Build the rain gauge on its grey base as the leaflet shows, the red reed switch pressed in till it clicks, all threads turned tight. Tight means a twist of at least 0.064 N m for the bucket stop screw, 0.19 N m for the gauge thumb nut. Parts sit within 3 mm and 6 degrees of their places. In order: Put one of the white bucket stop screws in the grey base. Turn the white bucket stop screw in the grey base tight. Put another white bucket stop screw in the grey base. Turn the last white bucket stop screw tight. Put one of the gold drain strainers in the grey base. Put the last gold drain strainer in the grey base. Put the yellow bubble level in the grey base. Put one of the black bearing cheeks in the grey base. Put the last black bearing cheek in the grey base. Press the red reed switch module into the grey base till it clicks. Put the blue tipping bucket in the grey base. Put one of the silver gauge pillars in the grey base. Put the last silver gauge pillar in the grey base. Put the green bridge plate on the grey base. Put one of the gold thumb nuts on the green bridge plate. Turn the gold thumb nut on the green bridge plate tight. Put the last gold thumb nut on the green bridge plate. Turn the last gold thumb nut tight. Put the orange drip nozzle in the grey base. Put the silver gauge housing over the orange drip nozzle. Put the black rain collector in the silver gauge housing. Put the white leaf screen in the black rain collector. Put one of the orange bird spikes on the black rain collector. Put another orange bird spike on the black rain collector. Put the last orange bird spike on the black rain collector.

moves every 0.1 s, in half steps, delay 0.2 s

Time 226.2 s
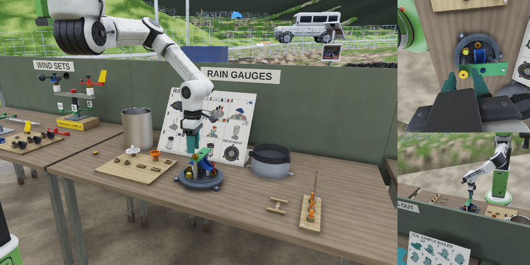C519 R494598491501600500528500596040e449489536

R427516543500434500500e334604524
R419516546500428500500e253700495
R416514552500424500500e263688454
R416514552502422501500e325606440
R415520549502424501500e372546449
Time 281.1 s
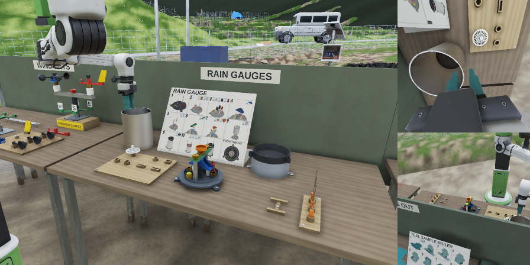C519 R409579581501600501469501405026e357507518

R499520502
R500512500
hold
hold
hold
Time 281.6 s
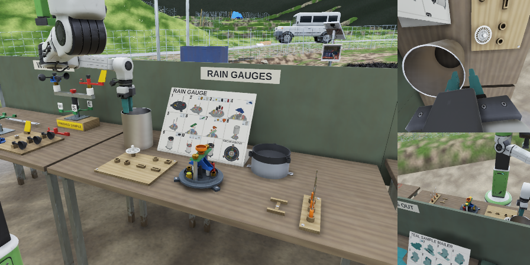C519 R407583583501600501471501404026e358510518

hold
R501516498
R503534499
R503554499e510522502
R500560500
R500552500
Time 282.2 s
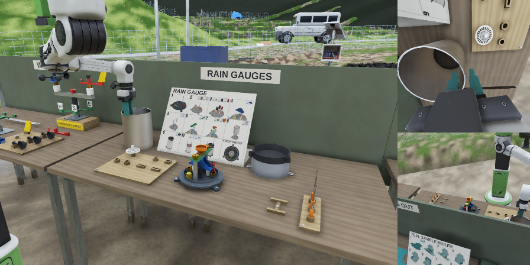C519 R408588583501600501471501404026e358512518

R501538498500500500474
R500520500
hold
hold
hold
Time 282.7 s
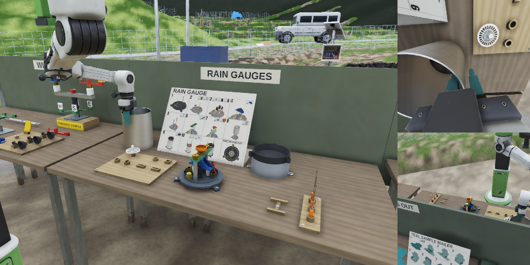C519 R408599583501600501471501404024e361518518

hold
hold
hold
R500496500
R500484500
R500466500
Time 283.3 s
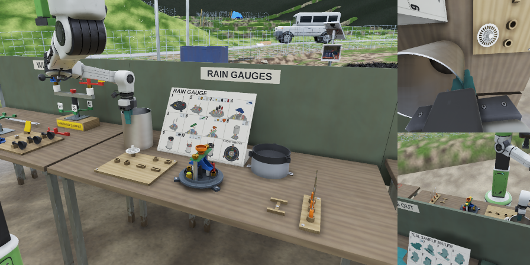C519 R408599583500600500471500404007e361518518

R501440503
R500420500
R500396500e480442500
R505384498
R515382487503498499500e485460495
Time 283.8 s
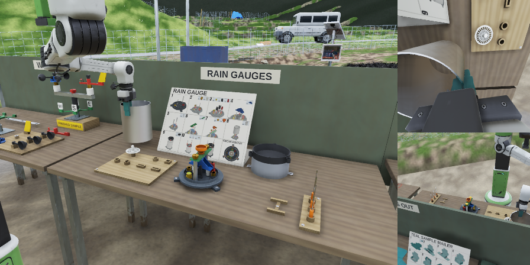C519 R408585582500600500471500404007e359512518

R527392475503494499500e487492490
R544412457503492499500e495500496
R561436440500490500500e502504501
R577464425501486498500e510508507
R587484417501484498500
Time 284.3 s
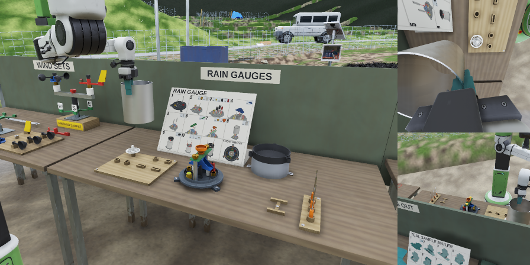C519 R415558575500600501476501403007e356504517

R592494411501484498500
R592498411501484498500
R592500411501484498500e544514529
R592500411503484499500e550506534
R593500409503484499500e560486541
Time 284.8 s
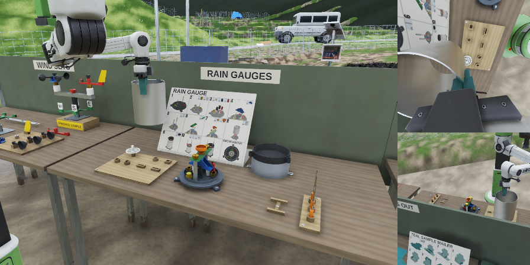C519 R438555553500600501491501400007e361507521

R592498411501484498500e567474545
R590498412500484500500e583488545
R591498410500484500500e597502543
R591498410501484498500e608508537
R592498412503484499500e615508533
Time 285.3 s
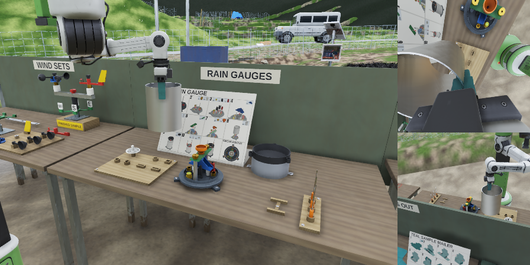C519 R463555528499600500507501400007e379505532

R592498412503484499500e627506526
R591498410503484499500e630504519
R590498412503484499500e635504508
R589498413500484500500e637504495
R582498419500486500500e625502488
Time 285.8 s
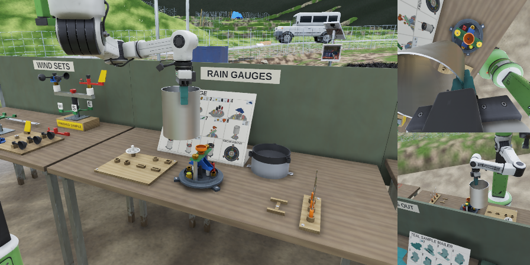C519 R488556504500600501523501403007e411508540

R570498429503488499500e610500481
R557500445503490499500e586500481
R542502458503492499500e560502484
R524512476e534506489
R511522490502498501500e517508492
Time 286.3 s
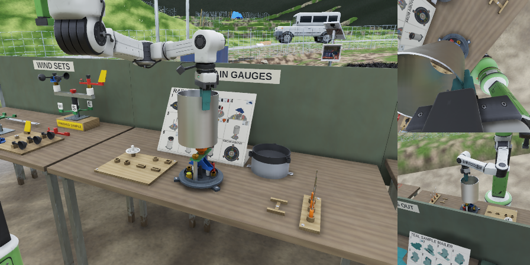C519 R507556485500600500534500406007e442509537

R503522499e504510497
R500516500e501508498
R497510501e500502500
hold
R499498502
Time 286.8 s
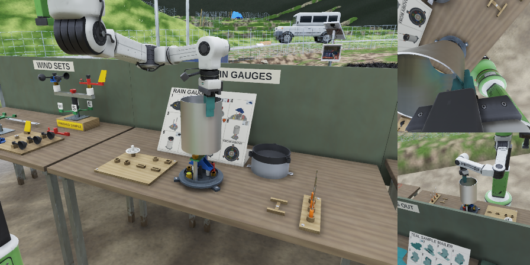C519 R509562483500600500535500407007e446512535

hold
R500498500504500502500
hold
hold
hold
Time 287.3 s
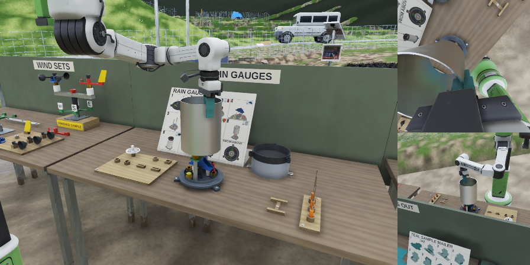C519 R509562483499600501536501407007e446512535

hold
R500508500503500499500
R500520500
R500530500
R500540500
R498554499502500501500
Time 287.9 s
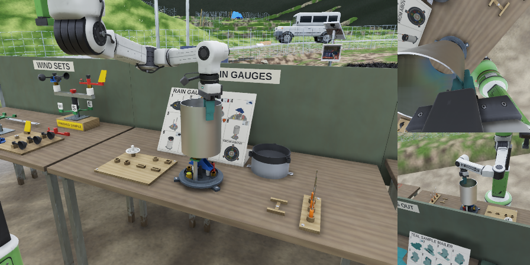C519 R509565483500600501535501407007e446514535

R500564500
R500568500e490532493
R497566501e490530493
R497552501e496522494
R500536500e497516496
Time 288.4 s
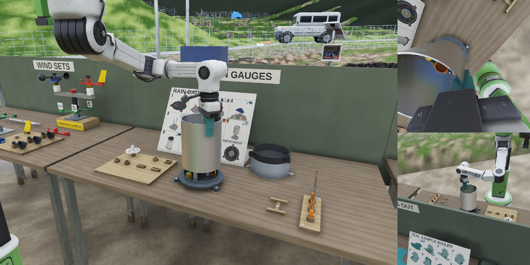C519 R509582483501600501535501406007e444522533

R500522500e499508497
R500518500e501506498
R500516500e501506498
R500512500e500504500
R498504499
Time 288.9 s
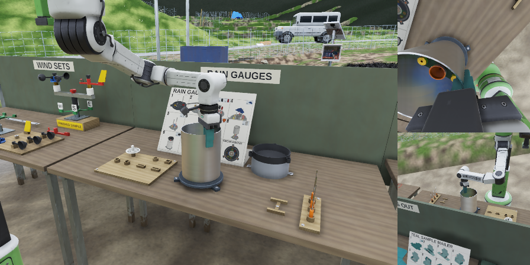C519 R509592483500600501536501407007e442527531

hold
R500498500
hold
R500500500500500500514
hold
hold
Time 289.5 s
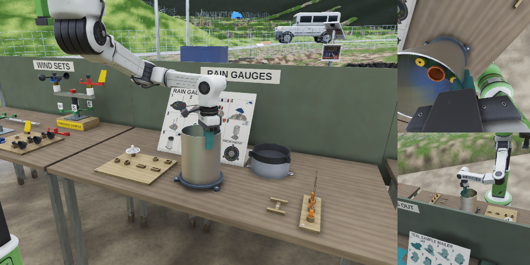C519 R509593483500600501536501407007e442528531

hold
hold
hold
R500496500
R500482500
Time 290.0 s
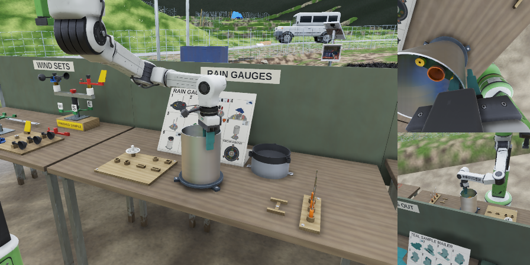C519 R509593483500600501536501407021e442528531

R500464500
R500442500e506470511
R500430500e508462512
R500438500e507468510
R500458500e503478508
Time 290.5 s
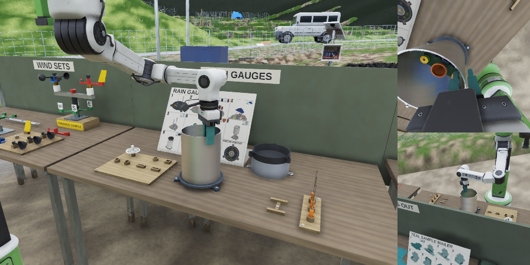C519 R509586483500600501536501407021e443525532

R500478500
hold
hold
hold
B499499500
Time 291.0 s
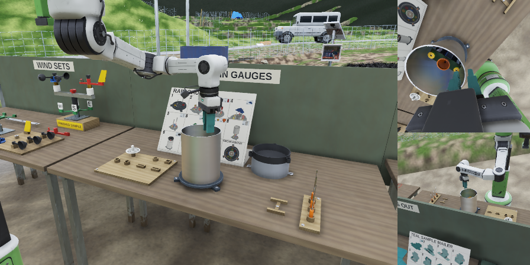C519 R509576483500600501536501407021e444519534

B497494500
B495488500
R501500498 B493481500
B490476500
B487471500
B485466500
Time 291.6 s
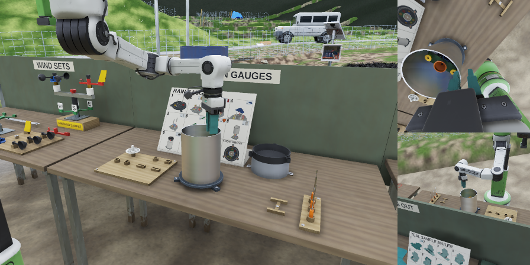C519 R513576480500600501535501407021e448519530

B483461500
B482458499
B481456500
B480454500
B479453500
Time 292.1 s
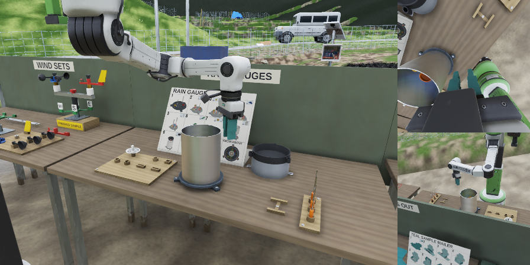C519 R529576464500600501535501406021e464520514

B479452499
B480453500
B481455500
B482458500
B483461500
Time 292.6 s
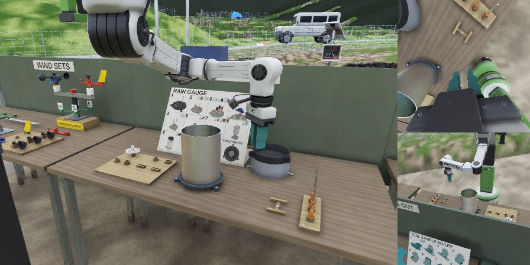C519 R549576444500600501535501406021e484519494

B485465500
B487470499
B489475499
B492481500
B494487500
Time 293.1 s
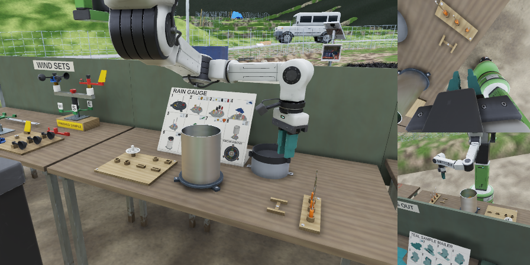C519 R565576428500600501535501406021e501519478

B497493500
hold
hold
hold
hold
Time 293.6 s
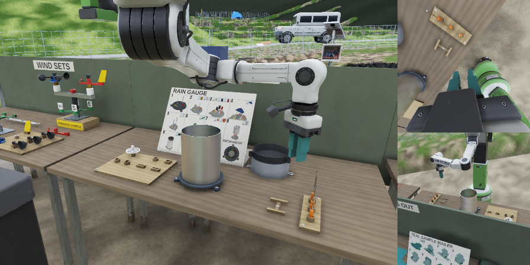C519 R570576423500600501535501406021e505519473

hold
R499504513500506500505
R499508530503512499500
R498514552503518499500
R497520569504526500500
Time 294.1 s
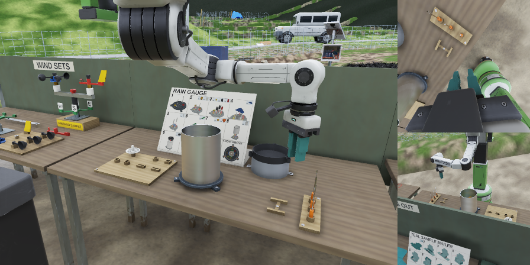C519 R570577425500600501532501405021e505519474

R494528590505534498500
R493532605507540499500e449482516
R495534615507544499500e451478515
R496534617507546499500e456486510
R493536618507548499500e459492507
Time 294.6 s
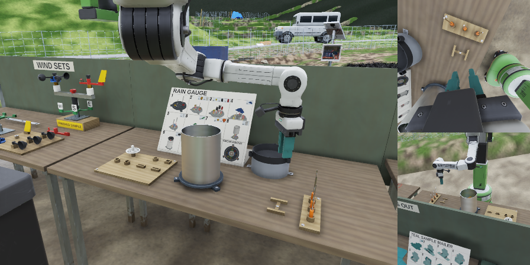C519 R569584448502600506503506400026e494517477

R495536619508548497500e464492505
R495534619508546497500
R494534616508546497500
R495536615507546499500
R497534611507546499500
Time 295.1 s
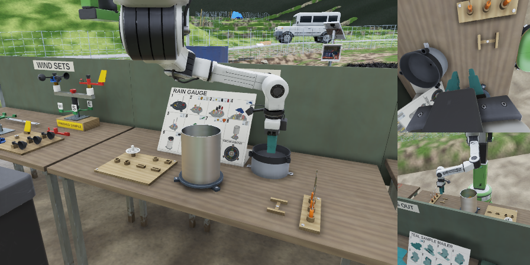C519 R568593480507599510462512408026e484514479

R496528598507540499500e502510496
R495526582505534498500e506510496
R499526559505524498500e509514495
R501528536504516497500e509518495
R501528516503508499500
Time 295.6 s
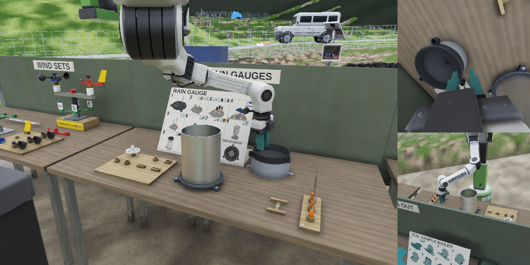C519 R566602507512599512432517429026e483518478

R500526504
R501516498
hold
R500500500
R500500500
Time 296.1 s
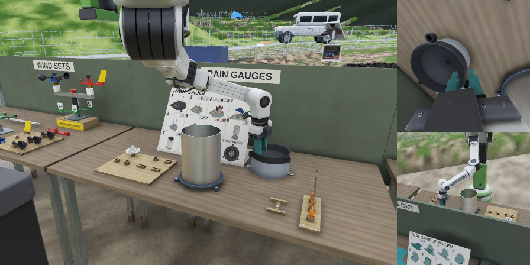C519 R566608510513598513428518433026e485522477

hold
R501500498
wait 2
R501508498
R501520498
R503532499
R502536501
R500530500
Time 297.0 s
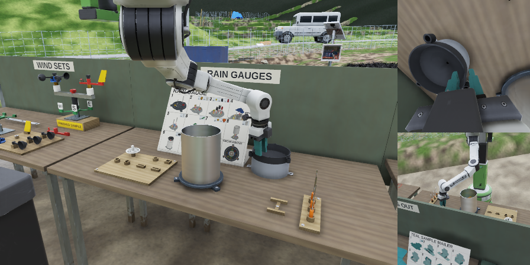C519 R566610510513598513428518433026e486523476

R498522499500500500474
R500510500
hold
hold
hold
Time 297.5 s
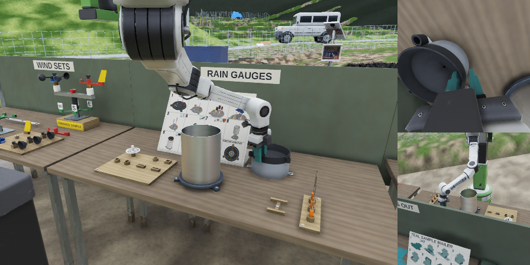C519 R567617510513598512428518433026e488528474

hold
R500498500
R500484500
R500466500
R499440502e484462515
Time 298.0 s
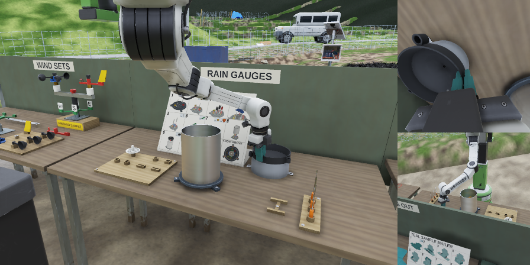C519 R567617510513598512428518433008e488528474

R500420500e480450519
R498398499e475440521
R492384498e467436520
R472378494e452434517
R451384486e432434513
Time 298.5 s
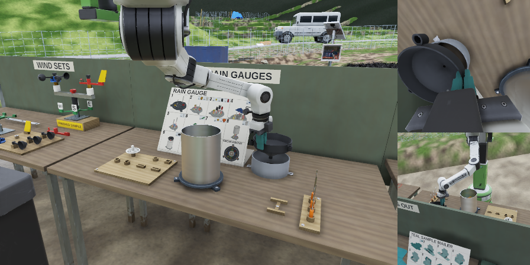C519 R566600510513598512428518433007e484517478

R425402481e410442504
R406422474e392454494
R391440469e386460484
R383454467e378478472
R378462468e376516458
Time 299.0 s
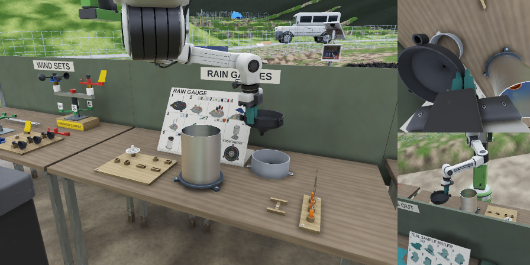C519 R551573506513598513428518433007e464501480

R380464468e379540446
R381464467e386534438
R380464468e392528430
R383464467e394510424
R388472470
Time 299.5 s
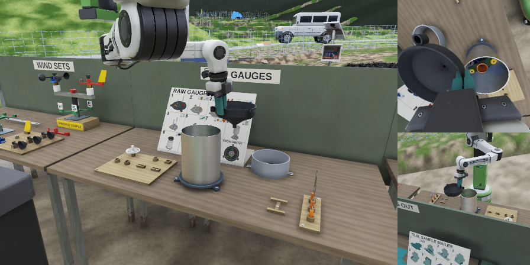C519 R519562497513598512428518433007e432504468

R406492474
R425514481
R449540485
R468556492
R485552495
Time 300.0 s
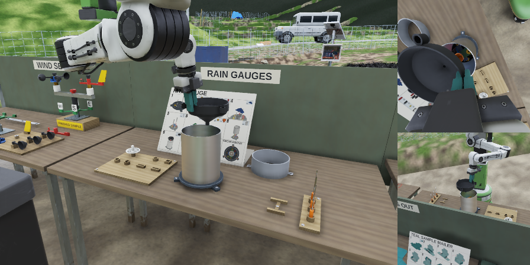C519 R492559489513598512428518433007e409506449

R495540497
R500528500e497514492
R502520501e499504497
R500510500e499504497
R500502500e497504496
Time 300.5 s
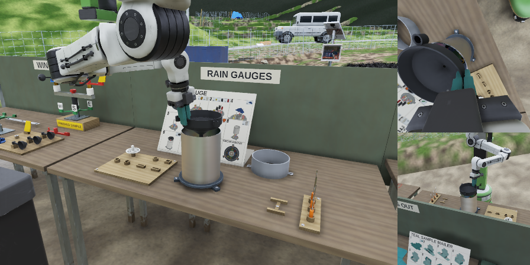C519 R488571488513598512428518433007e407513444

R500500500
hold
R500498500501500498500
hold
hold
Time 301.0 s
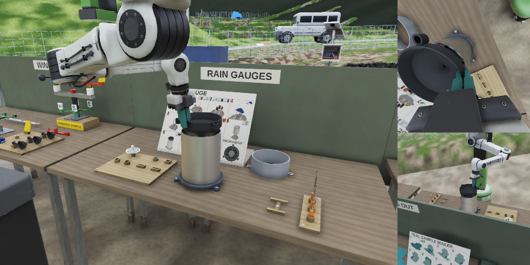C519 R488573488513598512428517433007e407514444

R500500500503500499500
R501504498504498497500
R502506496
R501508498
R500508500
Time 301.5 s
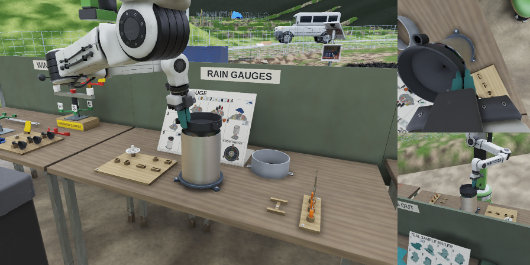C519 R488573488513598513429519432007e406514443

R500508500
R500508500
R500508500
R500508500
R500506500
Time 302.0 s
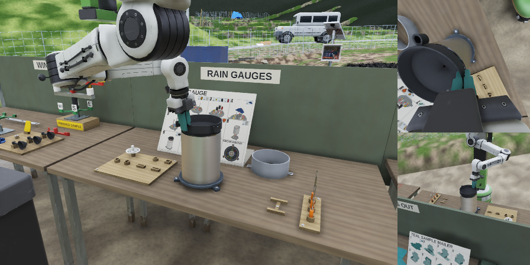C519 R488576488514598513429519432007e406516442

R500506500
R501508498
R501506498
hold
hold
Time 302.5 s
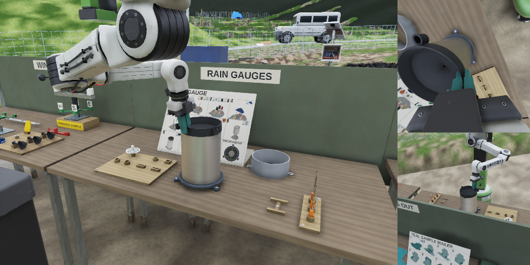C519 R488579488514598513429519432007e407518442

R500500500500500500514
hold
hold
hold
hold
hold
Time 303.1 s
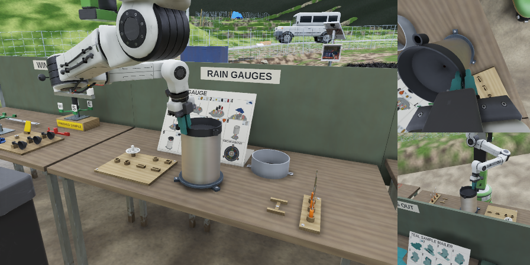C519 R488579488513598513429519432015e407518442

R500494500
R500482500
R500468500
R500456500
R500454500
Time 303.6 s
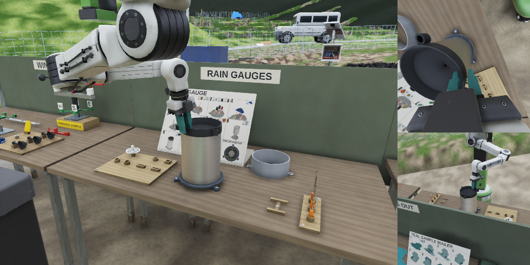C519 R488577488514598513429519432021e407517442

R501464498
R501478498
hold
hold
hold
